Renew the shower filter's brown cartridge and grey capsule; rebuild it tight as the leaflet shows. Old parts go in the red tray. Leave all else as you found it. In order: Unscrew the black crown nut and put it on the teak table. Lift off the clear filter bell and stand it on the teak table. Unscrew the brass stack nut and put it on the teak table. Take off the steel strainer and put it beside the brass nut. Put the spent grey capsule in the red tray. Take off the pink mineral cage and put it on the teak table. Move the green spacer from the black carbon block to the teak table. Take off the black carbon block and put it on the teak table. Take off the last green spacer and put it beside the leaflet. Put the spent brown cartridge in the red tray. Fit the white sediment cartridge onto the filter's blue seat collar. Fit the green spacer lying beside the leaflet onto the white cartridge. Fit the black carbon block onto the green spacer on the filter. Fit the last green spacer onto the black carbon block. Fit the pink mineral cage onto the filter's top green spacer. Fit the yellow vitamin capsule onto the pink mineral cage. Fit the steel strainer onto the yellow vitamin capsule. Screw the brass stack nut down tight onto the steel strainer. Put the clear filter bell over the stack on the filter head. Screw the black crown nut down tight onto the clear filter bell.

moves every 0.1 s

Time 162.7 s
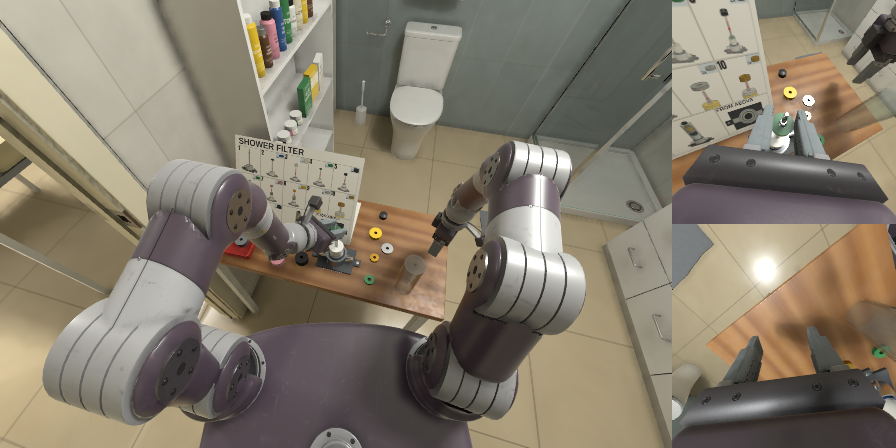C556 R582683357500600500435500424064e569569319 L504660356558561554568500427031e464560299 E500556

hold
L499504499
L499510499
L500516499
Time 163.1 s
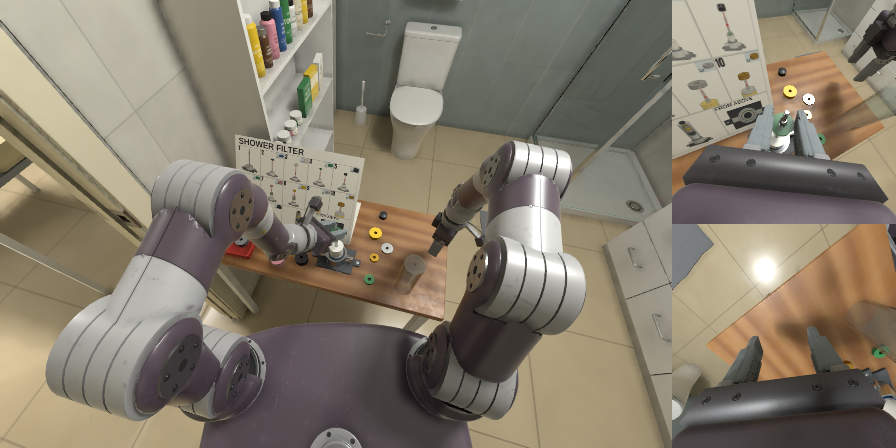C556 R582683357500600500435500424064e569569319 L504662356558561554568500427031e464561301 E500556

L500521499
L499524499
L499524499
L500523499
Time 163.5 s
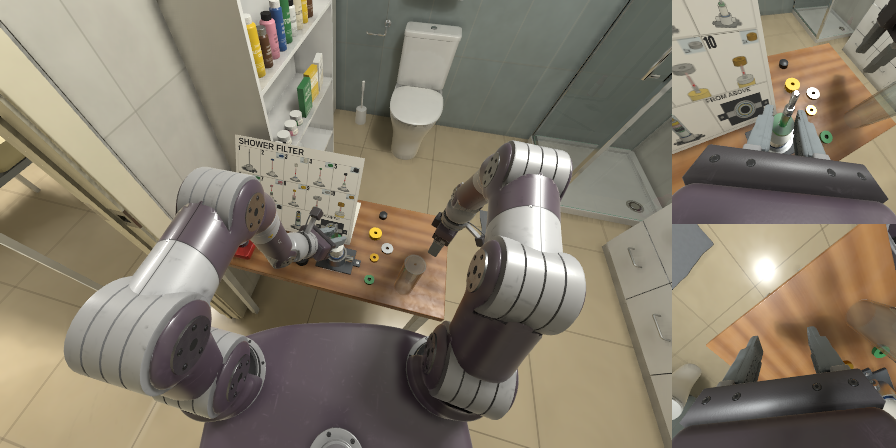C556 R582683357500600500436500424064e569569319 L504672356558561554568500427031e466570306 E500556

L500521499
L500515499
L500510499
hold
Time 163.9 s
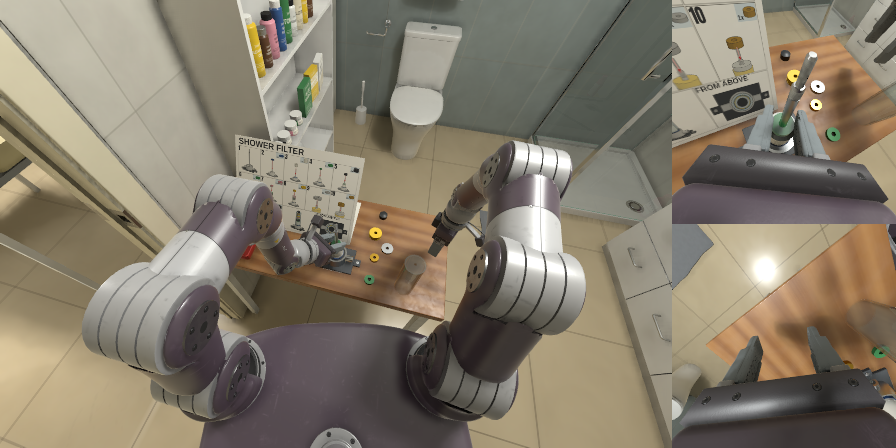C556 R582683357500600500435500424064e569569319 L504680356558561554568500427031e467576309 E500556

hold
hold
hold
L500500499500500500515
hold
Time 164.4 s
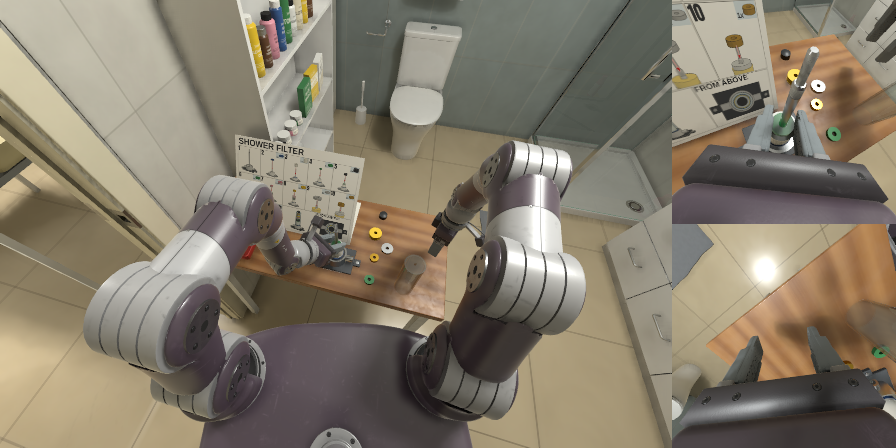C556 R582683357500600500435500424064e569569319 L504680356558561554568500427031e467576309 E500556

hold
L499499500
L498498499
Re500500501 L496496496e495499487
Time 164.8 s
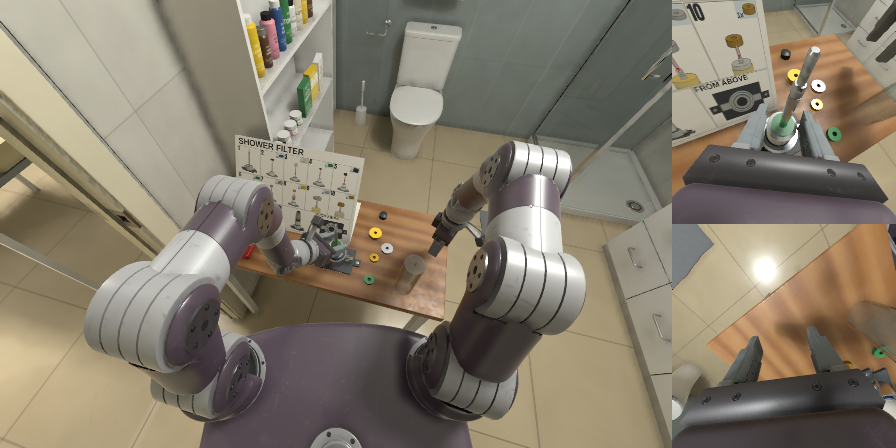C556 R582683357500600500435500424064e569569319 L504680356558561554568500427046e466576309 E500556

L493492493
L487484488
L481478484500500500518
L471483483500501500500
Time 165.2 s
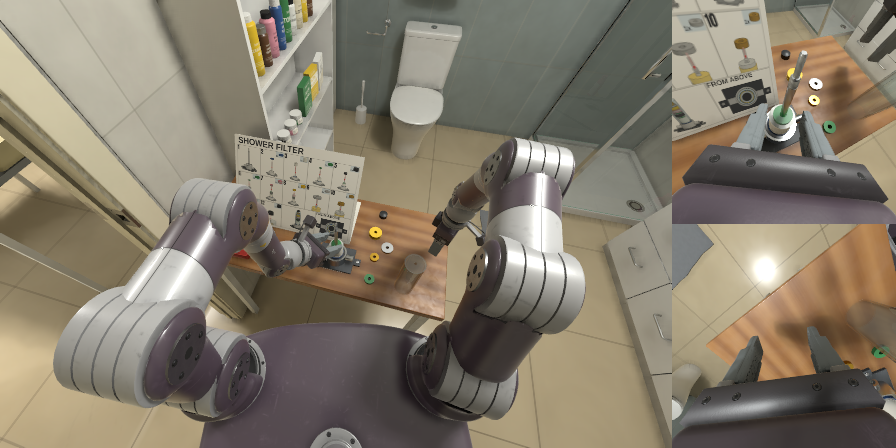C556 R582682357500600500435500424064e569568319 L500674352557561554568500427046e462570302 E500556

L462492485500503500500
L456505491500504500500
L455515496500505500500
L456521499500505500500
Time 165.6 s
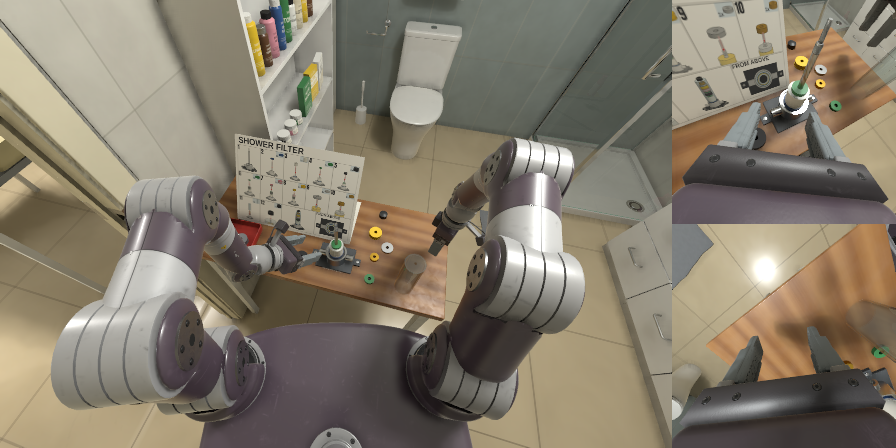C556 R582682357500600500436500424064e569568319 L484673347560561552565500424064e448570304 E500556

L459524500500505500500
L470527502499504501500
L483529506
L495522507500501501500
